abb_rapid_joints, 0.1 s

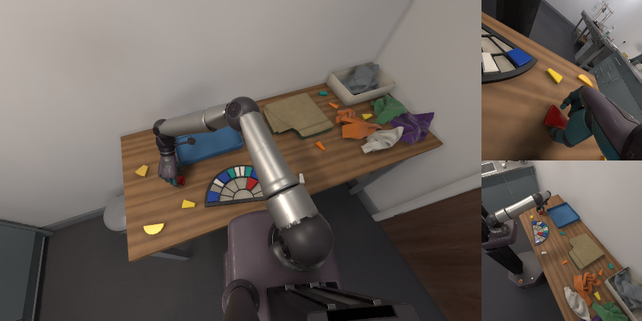R joints -19 82 52 61 -26 76 -118, 377 403 25, 0 0 -100, -100 8 0, 28, tips 15 17 124, 15 77 125, 6 43 74, -10 40 66, -21 39 60. Torso joints 755. Base. Camera 9 151 803, 49 -4 -87, -7 -100 0
MoveAbsJ [-19.2,82.4,52.4,61.1,-25.8,76.1,-118.4], vmax, fine, tool0;
g_MoveTo 27.6;
Set_thumb [15.0,17.3,124.4];
Set_index [14.9,76.6,125.1];
Set_middle [6.3,43.2,73.8];
Set_ring [-9.8,39.8,66.1];
Set_little [-21.2,38.9,59.6];
Set_torso [755.3];
Set_base [0.0,0.0,0.0];

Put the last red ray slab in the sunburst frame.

MoveAbsJ [-19.4,83.2,52.1,60.7,-26.0,75.7,-118.8], vmax, fine, tool0;
g_MoveTo 20.5;
Set_thumb [15.0,22.4,124.4];
Set_index [14.9,72.2,125.1];
Set_middle [6.3,43.7,73.2];
Set_ring [-9.8,40.8,66.1];
Set_little [-21.4,39.4,59.2];
